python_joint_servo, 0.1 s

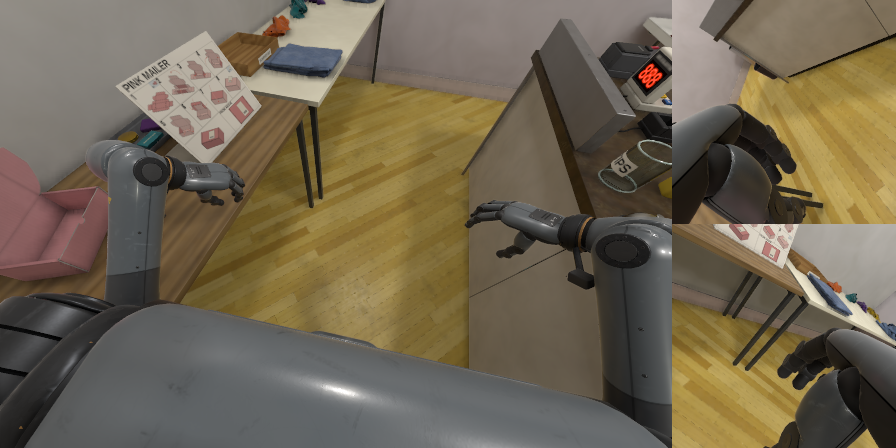R joints -15 36 15 138 68 -79 -24, 429 -280 917, 12 13 -98, 70 70 18, 73, tips 17 2 123, 28 92 125, 6 91 125, -17 91 121. L joints -12 26 23 138 57 -94 -45, 414 360 916, 20 16 -97, -64 77 -1, 23, tips 17 -27 123, 25 -67 124, 6 -67 124, -14 -67 121. Torso joints 630. Base. Head 12 58. Camera 114 14 1370, 52 11 -85, 20 -98 0
right.servo_j([-0.255, 0.635, 0.270, 2.405, 1.194, -1.379, -0.427])
right.gripper.move(0.073)
right.move_thumb(0.017, 0.002, 0.123)
right.move_index(0.028, 0.092, 0.125)
right.move_middle(0.006, 0.091, 0.125)
right.move_ring(-0.017, 0.091, 0.121)
left.servo_j([-0.212, 0.448, 0.410, 2.410, 0.988, -1.643, -0.783])
left.gripper.move(0.023)
left.move_thumb(0.017, -0.027, 0.123)
left.move_index(0.025, -0.067, 0.124)
left.move_middle(0.006, -0.067, 0.124)
left.move_ring(-0.014, -0.067, 0.121)
torso.move(0.630)
base.move(0.000, 0.000, 0.000)
head.move(0.202, 1.013)

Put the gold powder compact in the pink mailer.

right.servo_j([-0.253, 0.636, 0.267, 2.404, 1.195, -1.379, -0.428])
right.move_index(0.027, 0.091, 0.125)
right.move_ring(-0.016, 0.091, 0.121)
left.servo_j([-0.211, 0.449, 0.410, 2.407, 0.989, -1.643, -0.784])
left.move_index(0.026, -0.067, 0.124)
base.move(0.026, 0.000, 0.038)
